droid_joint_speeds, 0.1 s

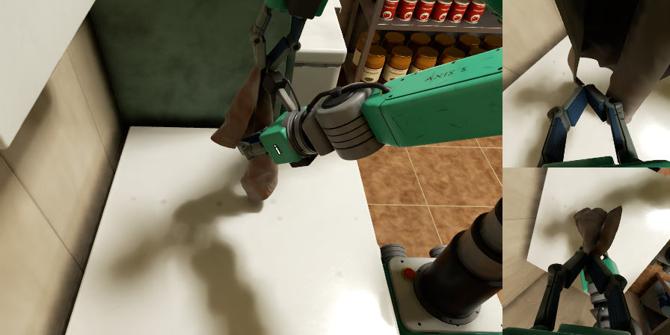R joints 122 -4 82 47 108 95 -51, 605 11 1199, 26 -1 -97, -94 -21 -25, 4. L joints 141 -1 27 98 -109 -2 87, 630 24 1038, 60 -43 -67, -58 -81 0, 0. Torso joints 273. Base. Camera 632 463 1491, -2 -65 -76, -100 -1 3

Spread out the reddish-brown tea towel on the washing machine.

[0.00, 0.00, 0.00, 0.00, 0.00, 0.00, 0.00, 0.95, 0.00, 0.00, 0.00, 0.00, 0.00, 0.00, 0.00, 1.00, 0.000, 0.000, 0.000, 0.00]
